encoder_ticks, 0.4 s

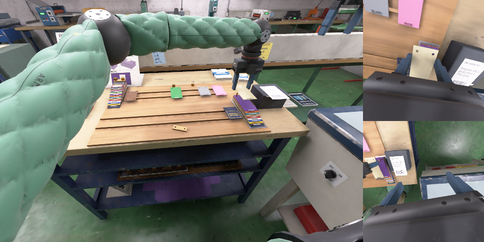R joints 0 113 14 92 114 -102 7, 598 -719 308, 0 0 -100, 0 -100 0, 110. L joints 107 -15 -95 71 108 -86 76, 655 -434 94, 0 0 -100, -14 -99 0, 57. Torso joints 472. Camera 142 -30 400, 74 -18 -65, -24 -97 -1
2053,3334,2210,3091,3342,882,2130,110,3265,1879,965,2853,3280,1068,2915,57,472

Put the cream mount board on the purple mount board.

2052,3334,2210,3092,3342,882,2130,110,3261,1865,967,2851,3276,1072,2927,53,472
